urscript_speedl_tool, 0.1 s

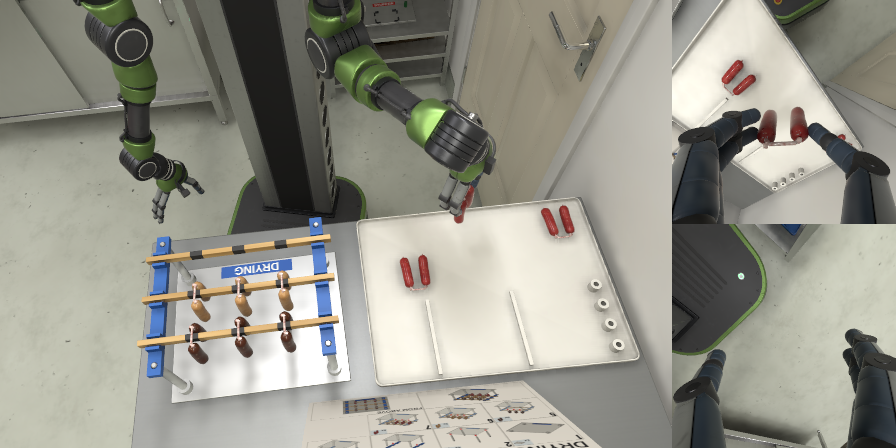R -533 1232 796, -12 99 -12, -69 -17 -70, 126, tips 0 -75 146, 12 74 147, -12 74 147. L 197 842 543, 3 100 -3, 64 0 77, 52, tips 0 35 145, 12 -34 146, -12 -35 147. Base. Camera 1820, -5 87 50, 100 6 0

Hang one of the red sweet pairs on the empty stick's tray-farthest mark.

speedl(in_tool([0.000, 0.000, 0.000, 0.00, 0.00, 0.00]), a=5) # right
rq_move(0) # right
set_thumb([0.000, 0.000, 0.000]) # right
set_index([0.000, 0.000, 0.000]) # right
set_middle([0.000, 0.000, 0.000]) # right
speedl(in_tool([0.100, -0.235, -0.091, -0.02, 0.14, 1.28]), a=5) # left
rq_move(154) # left
set_thumb([0.000, 0.000, 0.000]) # left
set_index([0.000, 0.000, 0.000]) # left
set_middle([0.000, 0.000, 0.000]) # left
set_base([0.000, 0.000, 0.00])
